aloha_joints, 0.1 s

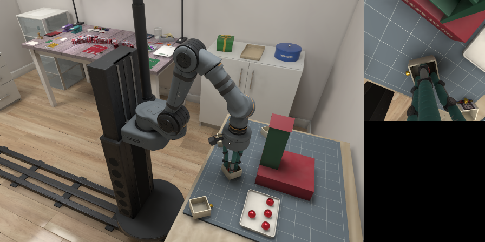R joints 23 -18 7 127 -14 53 -96, 464 -84 42, 0 0 -100, 97 -23 0, 33. Torso joints 666. Base. Camera 561 -795 804, -32 73 -61, 92 40 0
[0.406, -0.320, 0.117, 2.223, -0.248, 0.933, -1.668, 0.26, 0.666, 0.000, 0.000, 0.000]

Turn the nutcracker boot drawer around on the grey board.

[0.438, -0.363, 0.115, 2.224, -0.238, 0.924, -1.840, 0.18, 0.666, 0.000, 0.000, 0.000]
